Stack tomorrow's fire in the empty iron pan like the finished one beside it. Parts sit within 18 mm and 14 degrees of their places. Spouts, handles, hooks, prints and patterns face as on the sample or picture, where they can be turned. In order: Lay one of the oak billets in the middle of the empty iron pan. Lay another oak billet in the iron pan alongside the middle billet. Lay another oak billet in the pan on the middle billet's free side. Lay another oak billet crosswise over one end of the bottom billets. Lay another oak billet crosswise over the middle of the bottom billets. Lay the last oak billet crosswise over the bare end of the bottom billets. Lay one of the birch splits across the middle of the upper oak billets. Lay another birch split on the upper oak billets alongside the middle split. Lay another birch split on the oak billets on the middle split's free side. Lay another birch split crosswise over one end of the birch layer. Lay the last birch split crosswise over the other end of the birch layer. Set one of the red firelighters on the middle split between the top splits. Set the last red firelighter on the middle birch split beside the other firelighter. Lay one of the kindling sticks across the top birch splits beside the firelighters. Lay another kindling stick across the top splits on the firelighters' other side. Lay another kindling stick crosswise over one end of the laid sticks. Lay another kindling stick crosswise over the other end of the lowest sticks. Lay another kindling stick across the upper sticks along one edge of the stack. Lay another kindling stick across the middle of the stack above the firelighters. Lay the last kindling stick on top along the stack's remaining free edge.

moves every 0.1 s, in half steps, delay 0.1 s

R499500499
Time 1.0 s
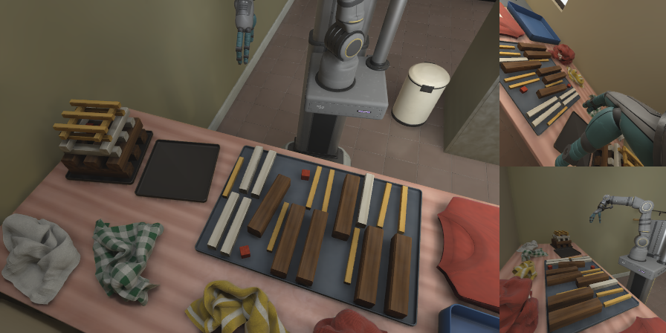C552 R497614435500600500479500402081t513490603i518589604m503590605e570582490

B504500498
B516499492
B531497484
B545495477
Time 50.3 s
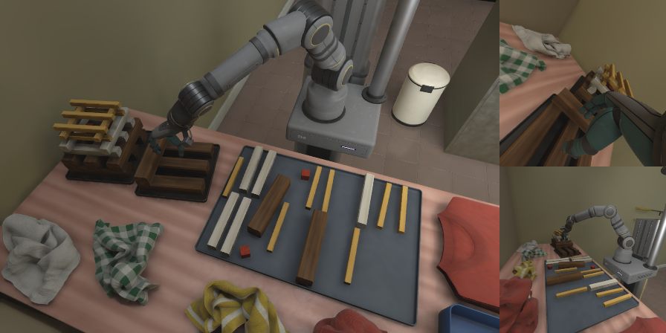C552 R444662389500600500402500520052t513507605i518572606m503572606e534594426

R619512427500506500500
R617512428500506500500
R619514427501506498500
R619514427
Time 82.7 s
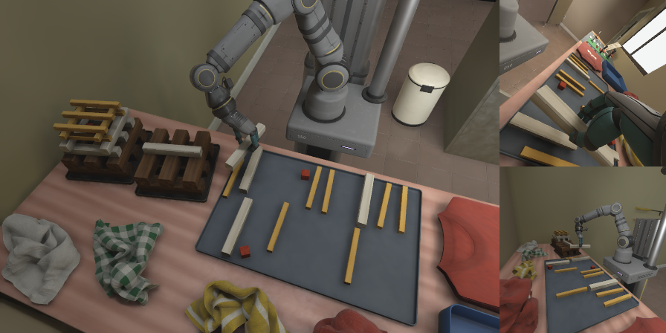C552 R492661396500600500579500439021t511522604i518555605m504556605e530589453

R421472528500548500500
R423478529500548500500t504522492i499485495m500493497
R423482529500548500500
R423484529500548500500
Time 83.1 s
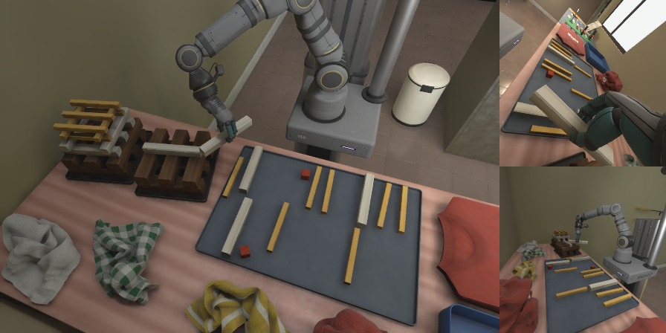C552 R479656401500600500559500419021t511523604i518555605m504556605e528590455

R420488529500548500500
R421492528500548500500t503523492
R421496528499548502500
R423498529499546502500
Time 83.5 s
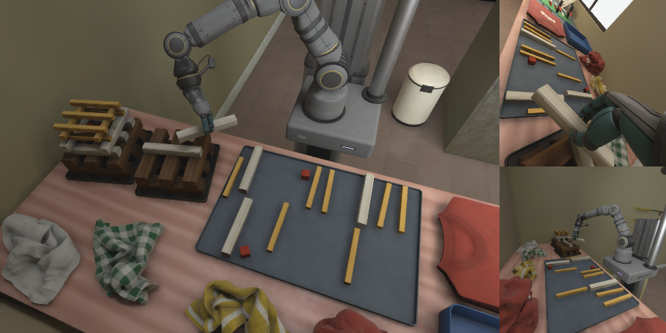C552 R466654406501600500533500406021t512523604i517555605m504556604e525591456

R423504529500546503500
R421512528502548501500
R426528524500546500500
R435544523500540500500e472524511
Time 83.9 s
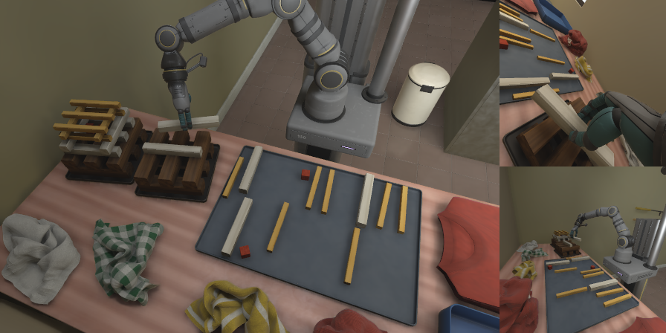C552 R452655411500600500506500400021t512523604i517555605m504556604e522594458

R450550520500530500500
R469546511502518501500
R486534505
hold
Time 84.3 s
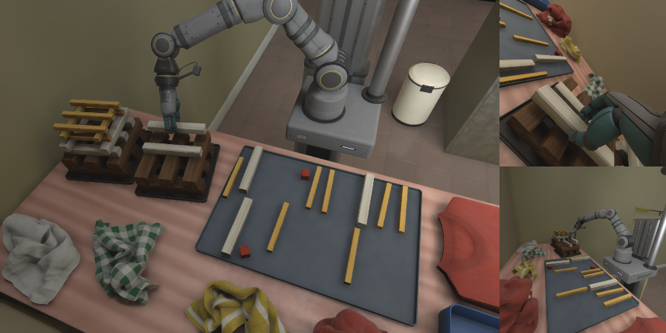C552 R443662415501600500487500401021t512523604i517555605m504556604e517598459

R501508498500502500500
hold
hold
hold
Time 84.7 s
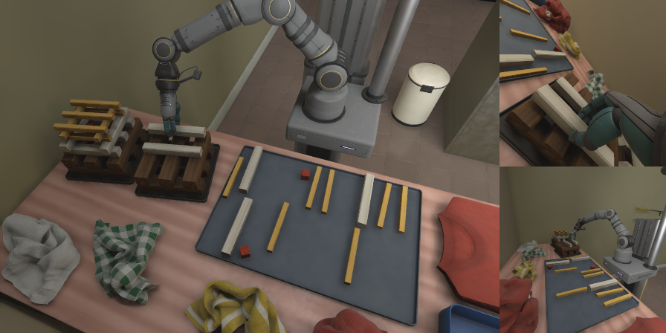C552 R442665415500600500485500401021t512523604i517555605m504556604e517598459

R500508497
R500516497
R500524497
R500522497t502518494i500488496m500495498
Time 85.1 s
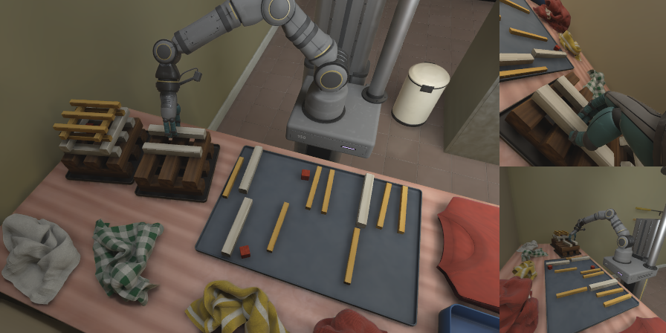C552 R442667415500600500485500401021t512523604i517555605m504556604e516599459

Rt501506499i500496499m500498500
Rt500499500i500501500m500501500
Rt500499500i500501500m500501500
Rt500499500i500502500m500502500
Rt500498500i500502500m500502500
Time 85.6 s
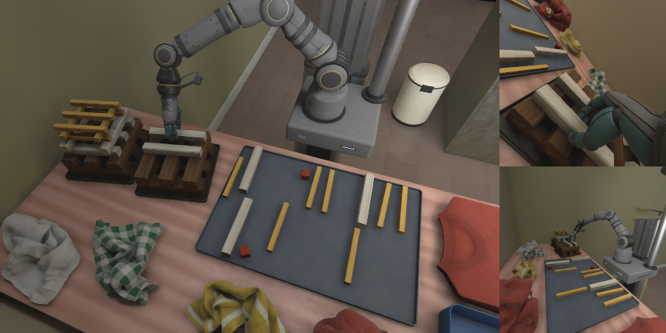C552 R442669415500600500485500401025t512520604i517558605m504558605e515599459

Rt500494500i500506500m500506500
Ri500505500m500505500
hold
Rt501499500
R500490500
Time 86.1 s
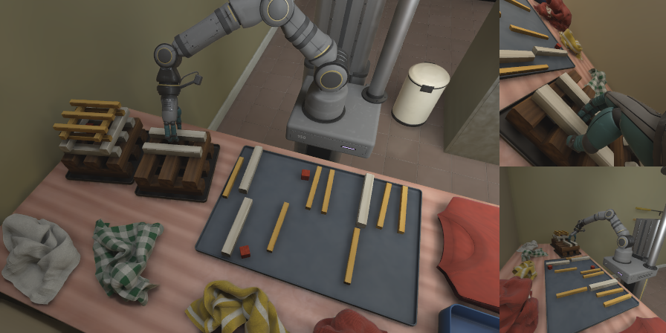C552 R442669415500600500485500401035t512515604i517563605m504563605e515599459

R501478498
R510458487500496500500
R523438470500490500500t500499500i501501500
R545438444500480500500
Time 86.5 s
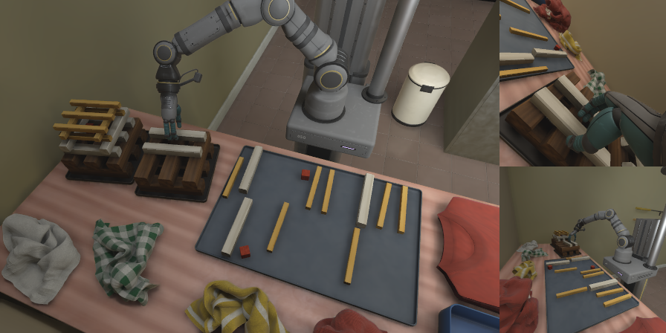C552 R443666414500600500485500401036t513515604i517563605m504563605e516598459

R569458422500470500500
R589484407500462500500
R602500402500460500500
R609508407500458500500
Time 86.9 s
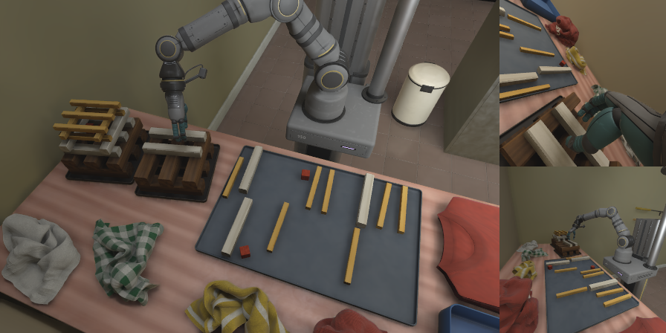C552 R453658403500600500500500400037t513514604i518564605m504563605e521594456

R612514412500460500500
R616518420500460500500
R621520424500460500500
R625520432500460500500
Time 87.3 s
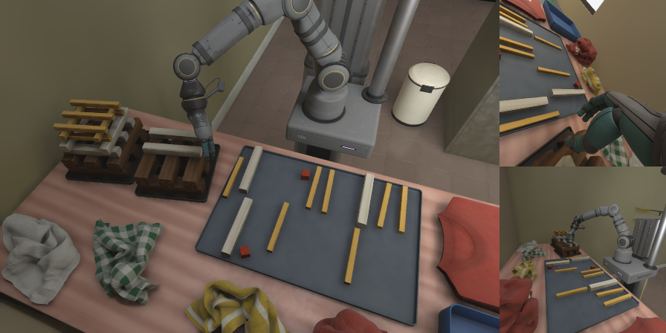C552 R471660388499600500524500403037t513514604i518564605m504564605e526591452

R626522437498460499500
R630520445500460497500
R632520449501460498500
R634520456501462498500
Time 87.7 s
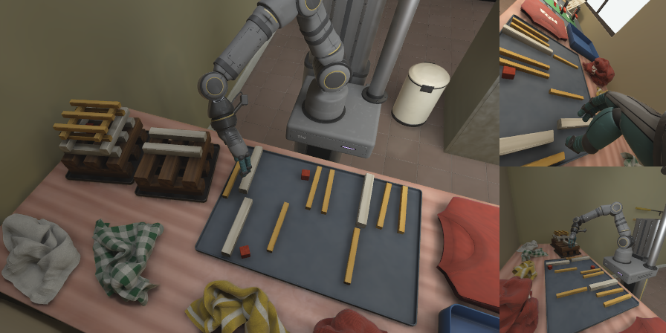C552 R493664377500600500546500411037t513514604i518564605m504564605e531588449

R636522460500462500500
R637522469498464499500
R637520471500464500500e524492491
R640520478500464500500
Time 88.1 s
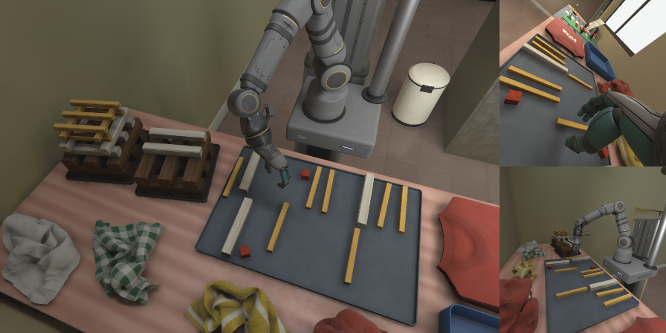C552 R516667370499600500565500424037t513514604i518564605m504564605e537586446

R639520483500464500500
R640520488500466497500
R640522491500466497500
R640522494501468498500
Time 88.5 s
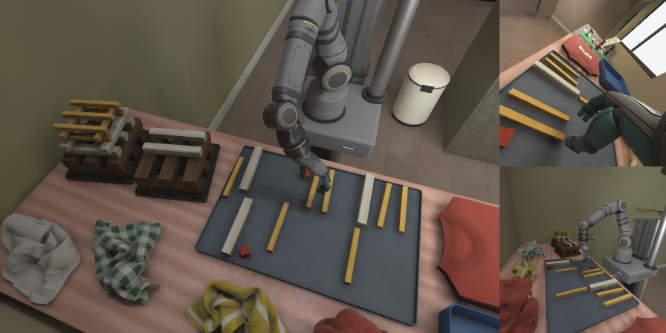C552 R540671367499600500579501439037t513514604i518564605m504564605e541585444

R640522498500468500500
R632524502500470500500
R622528505498474499500
R595530504498480499500
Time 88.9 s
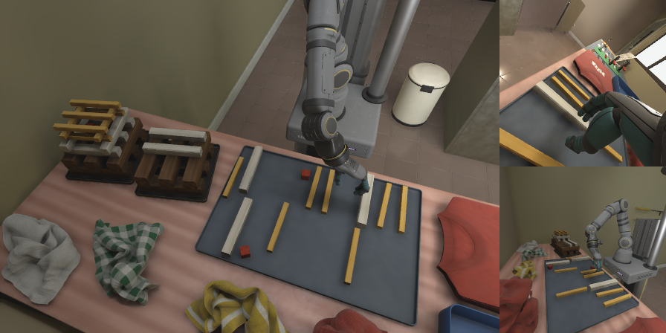C552 R564675366499600500589501455037t513514604i518564605m504564605e543585440

R562528504500486497500
R533520503
R512512501500496500500
hold
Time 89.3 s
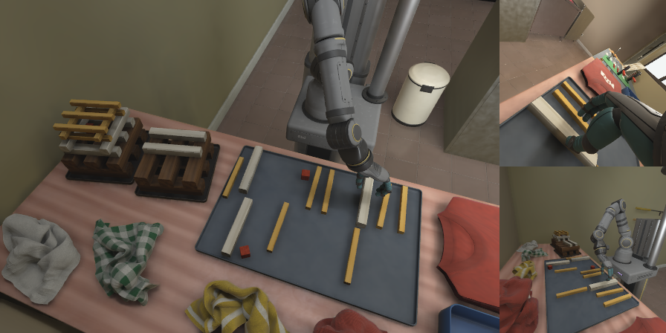C552 R577680367500600500593500464037t513514604i518564605m504564605e541587436

R498500499500500500500
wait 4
R497500500
hold
hold
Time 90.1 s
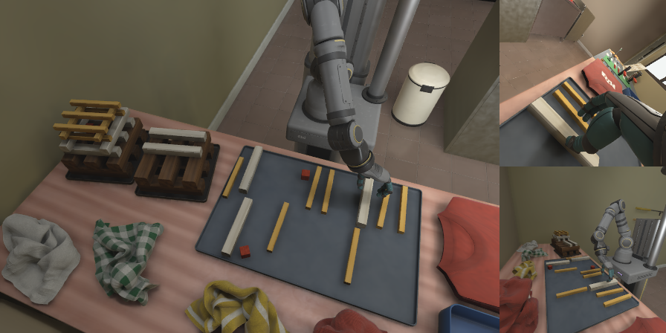C552 R577680367500600500593500464037t513514604i518564605m504564605e541587436

hold
R496508495
R494518491
R494536491
R495546494
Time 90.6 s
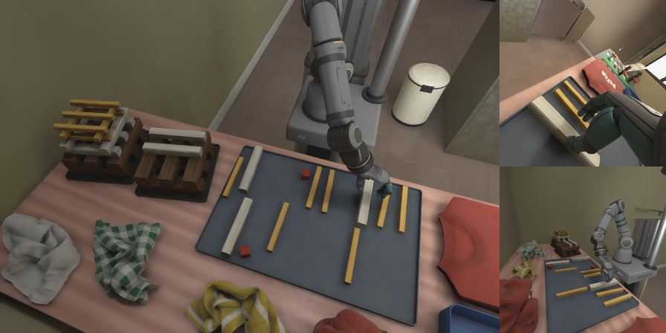C552 R577682366500600500593500464037t513514604i518564605m504564605e540588434

R497542498
R498532499t500503500i500497500m499498500
Rt500509500i500492500m499492500
R500510500t500504500i499498500m500499500
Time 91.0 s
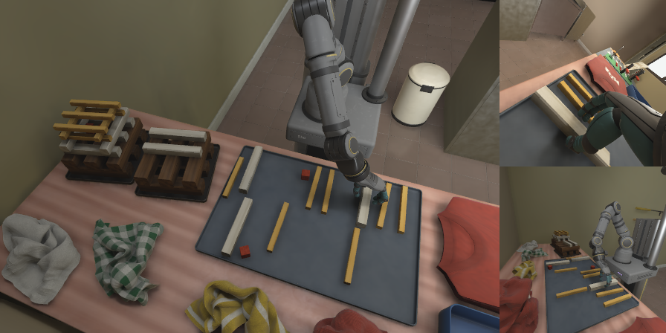C552 R576689366500600500593500464036t513515604i518564605m504563605e535591430

Rt501516497i499490498m500495499
Rt500502500i500496500m500497500
Rt500498500i500501500
R497498500t500507498i500495499m500499500
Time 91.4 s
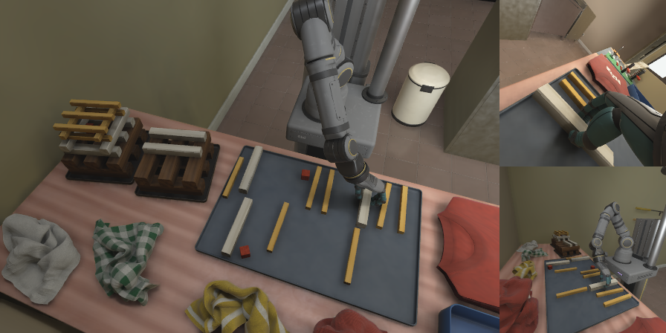C552 R577690366500600500593500464024t513522604i518558605m503558605e535592429

Rt502524492i499486496m500495498
Rt504535484i499478492m501491496
Rt504534484i499477491m501489496
Ri500475490m501487495
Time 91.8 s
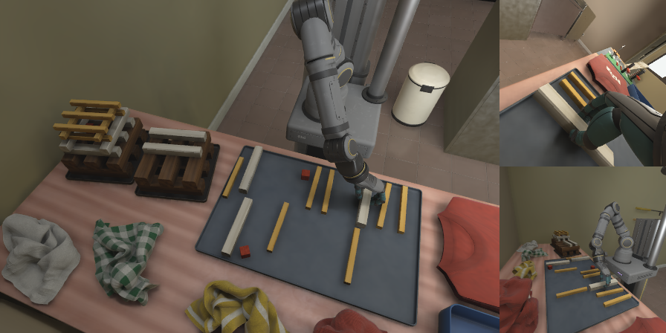C552 R576690366500600500593500464020t513525603i517557605m503558605e535592429

R500494500
R500484500i503476491m500489496
R492464501500502500500t503530486i504479492m500491497
R480442503500506500500t502528488i502481493m500492497
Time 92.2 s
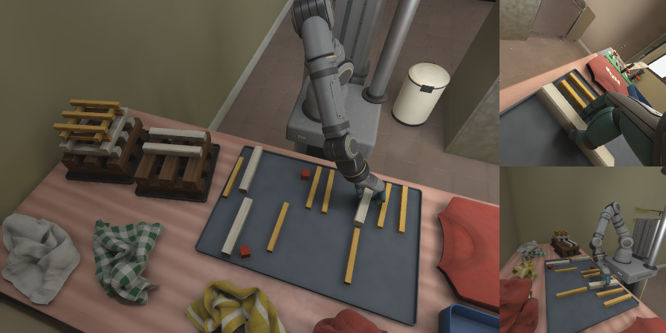C552 R576688366500600500593500464020t513524604i518557605m504557605e535592430

R455430506500514500500t502525490i498484494m500492497
R423428512500522500500t501522492i499485496m500493498
R393438514500528500500t501520493i500486496m500494498
R375450518500534500500t501519494i500487496
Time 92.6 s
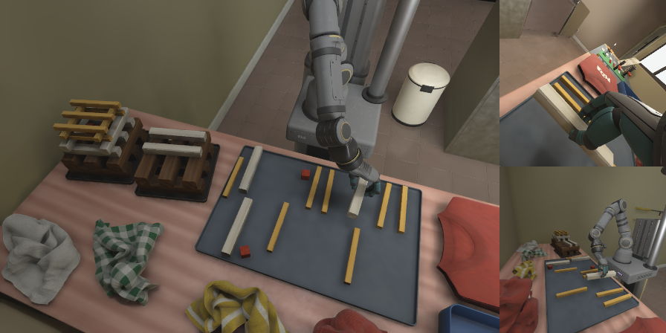C552 R568677367500600500590500456021t513524604i517557605m503557605e541586438

R370462519500536500500t501518494
R367468519500538500500t501517495i499488497m500494498
R365472518500538500500t502519494
R363474519502538501500t502521493i500487496
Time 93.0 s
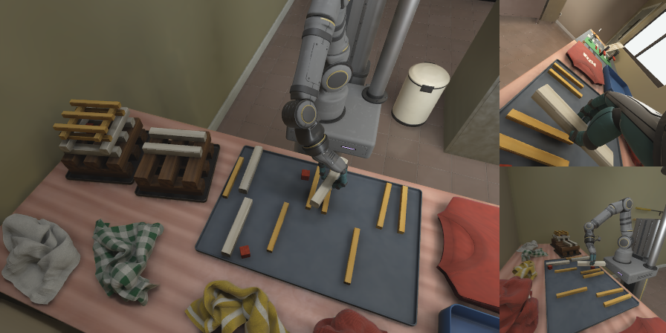C552 R546670370500600499579500438021t512523604i517557605m503557605e548583445

R363476519502538501500t502522492i500486495m501493497
R363478519502538501500t502521492
R363480521500538500500t502520493i499487496
R363482521500538500500t503522492i499486496
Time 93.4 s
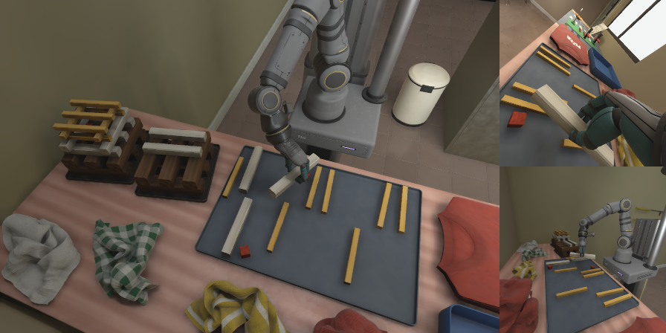C552 R523666373500600500563500422021t512524604i518556605m504557605e545583447

R361482520500538500500t503524491i499485495
R363484519500538500500
R363484519500538500500e443522512
R364486520500538500500
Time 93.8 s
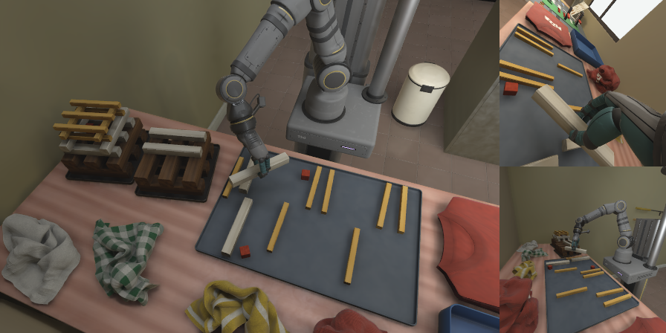C552 R499663376500600500544500410021t513524604i517557605m504557605e537586449

R364486520502538501500
R363486519502538501500
R363488519500538503500
R363490519499540502500
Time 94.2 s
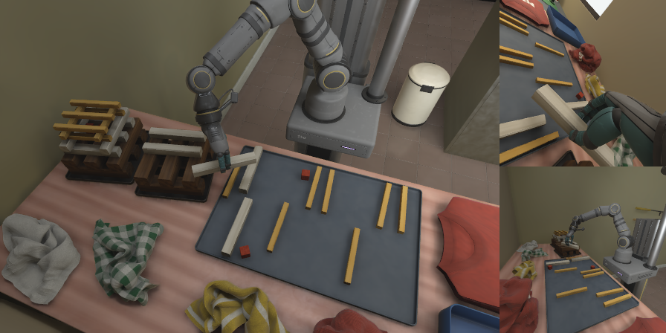C552 R476661380501600500523500403021t513524604i517557605m504557605e527590450

R364492520499540502500
R363496519499540502500
R371502517500536500500
R382512516500532500500
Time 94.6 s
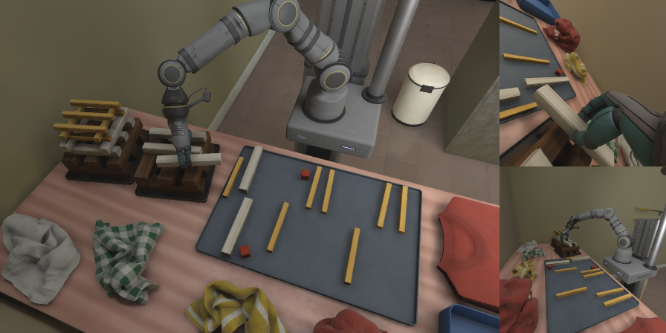C552 R453660383500600500500500400021t513524604i517557605m504557605e517598448

R409520511499526502500
R442526506500516503500
R472522501500508503500
R490514500
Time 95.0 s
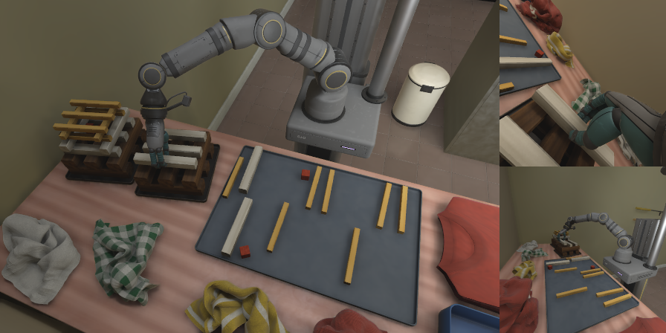C552 R438663385500600500486500401021t513524604i517557605m504557605e509607446

hold
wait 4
R501498498
R504498498
hold
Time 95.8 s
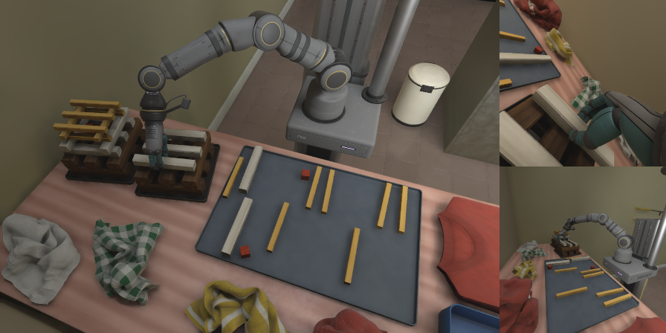C552 R437665385500600500485500401021t513524604i517557605m504557605e508608445

hold
hold
hold
R500510500
R500518500
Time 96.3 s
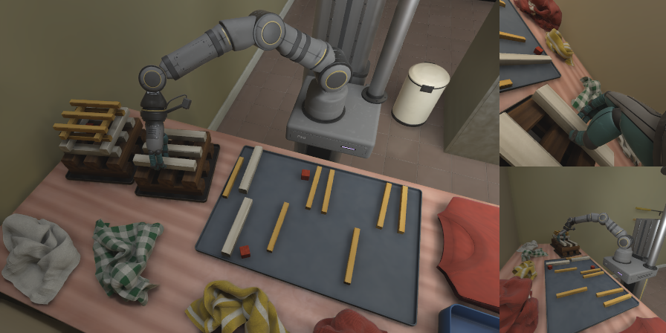C552 R438665385500600500485500401021t513524604i517557605m504557605e509608445

R500524500
R498522499t503518494i500488496m499494498
Rt501506498i500496499m500498499
Rt500499500i500501500m500501500
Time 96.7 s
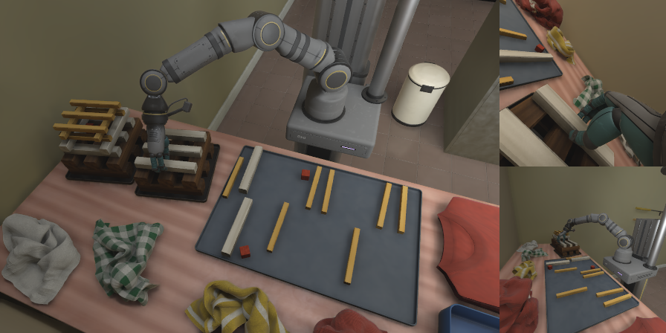C552 R438668385500600500485500401021t513524604i517557605m504557605e508609445

Rt499499500i500501500m501502500
Rt499499500i500502500m500502500
Rt500498500i500502500m500503500
Rt500494500i500506500m500505500
Rt500493500i500504500m500504500
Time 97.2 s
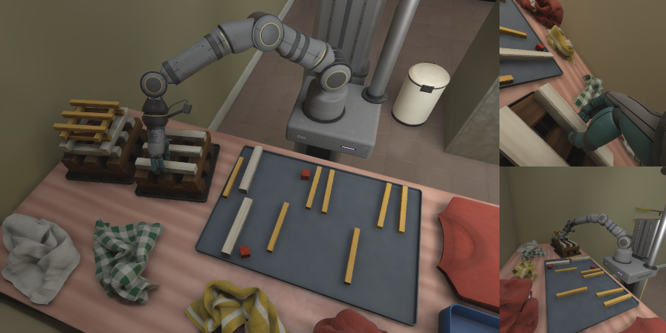C552 R437669385500600500485500401027t513521604i517560605m504561605e508609445

Rt500495500
hold
R501490498
R501476498500502500500
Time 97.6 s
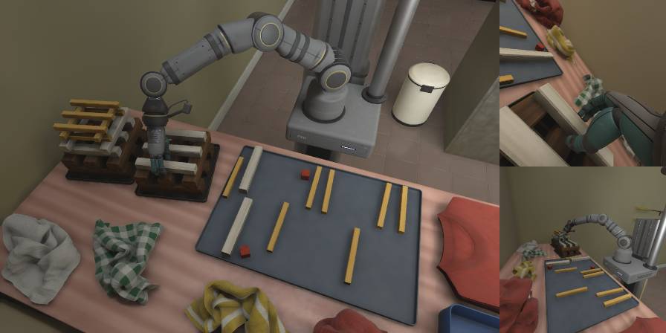C552 R437669385500600500485500401036t513515604i517563605m504564605e508609445

R506454495500508500500
R516434489500516500500i500501500
R527436481500526500500
R536454472500538500500
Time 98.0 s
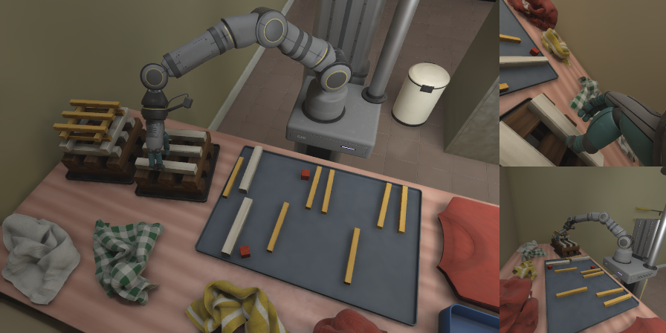C552 R439661384500600500480500402036t513515604i517564605m504564605e510606445

R543478467500544500500
R546492462500548500500
R547502465500548500500
R547506465500548500500
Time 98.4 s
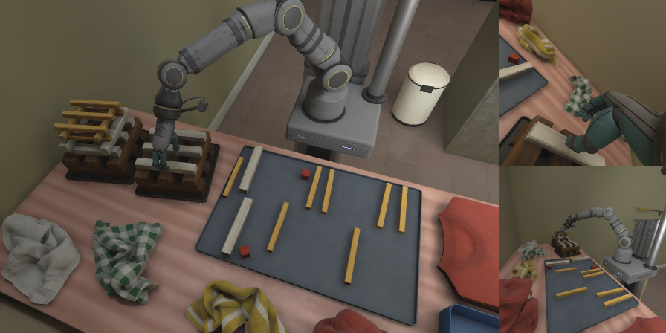C552 R446657379500600500455500410037t513515604i517564605m504564605e520597443

R547508465500548500500
R546510462500548500500
R546512462500548500500
R546514462500548500500
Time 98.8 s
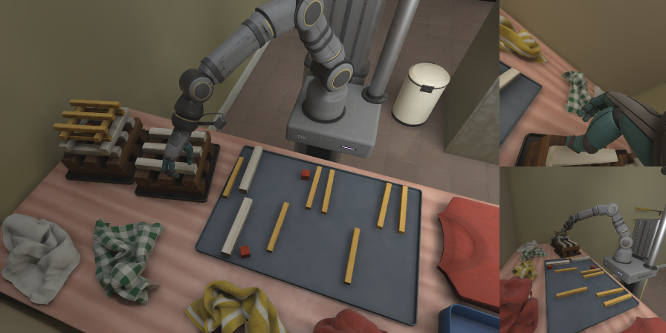C552 R454659373500600500432500427037t513515604i517564605m504564605e529591439

R546514462500550500500
R548514464500550500500
R545514464500550500500
R545514464499550502500
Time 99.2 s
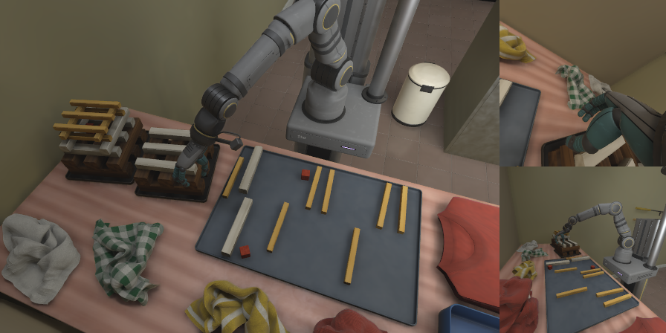C552 R462661367500600501414500449037t513515604i517564605m504564605e538589432

R545518464499550502500
R546518462500550500500
R545520464500550500500
R545520464500548500500
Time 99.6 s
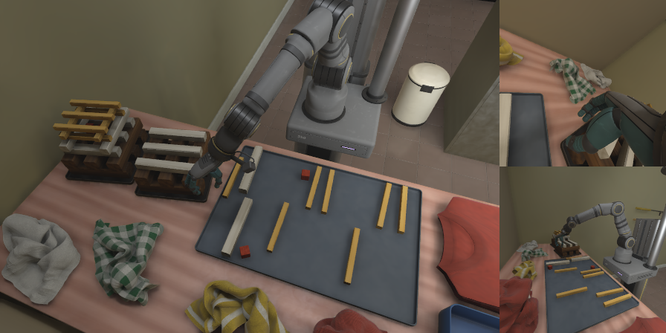C552 R470664361500600500403500476037t513515604i517564605m504564605e544591425

R547522465500548500500
R545524464500548500500
R545528464500550500500
R545532464500550500500
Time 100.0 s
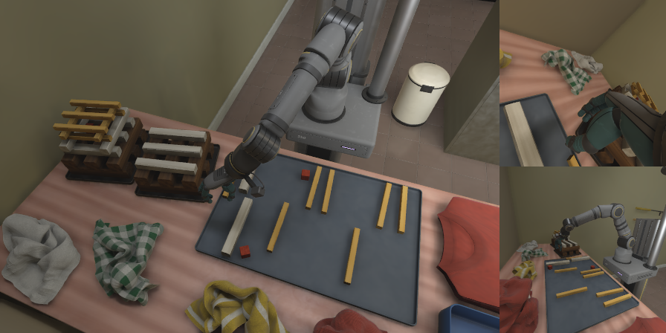C552 R477668355500600500400500504037t513515604i517564605m504564605e548595417

R544540466500546500500e505544451
R540550470500542500500
R529552479500530500500
R517548488498518499500
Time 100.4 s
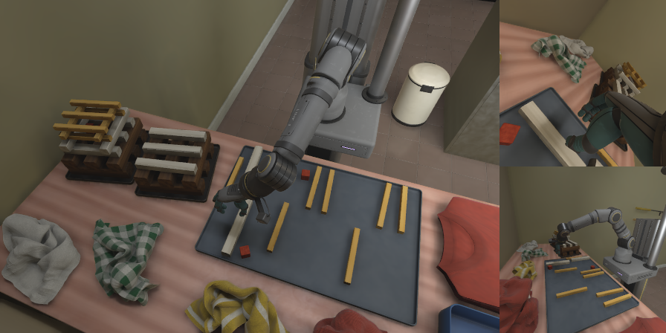C552 R485675349500600500405500531037t513515604i517564605m504564605e550602408

R508532493498508499500
hold
hold
hold
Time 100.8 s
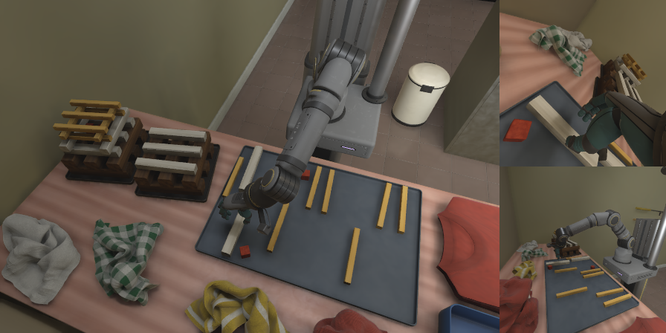C552 R486680348500600500407500536037t513515604i517564605m504564605e550606404

R499500502
hold
R499502502
R500510500
R500524500
R500538500
R500546500
